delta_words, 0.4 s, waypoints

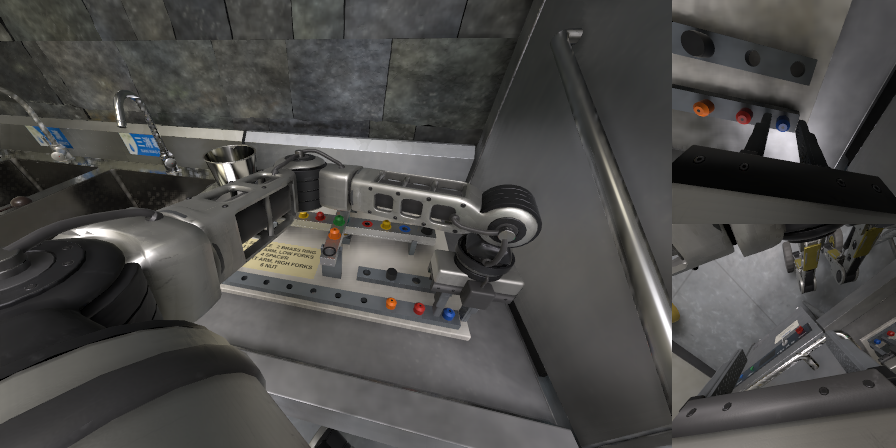R 324 118 -136, 0 100 0, -77 0 64, 110. L 205 368 220, 0 100 0, 98 0 -21, 35. Base. Head 40 38. Camera 414, 0 62 79, 100 0 0

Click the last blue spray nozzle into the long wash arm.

R right 0 L down 2 tipaway 0 close 35 B500500500 E499500
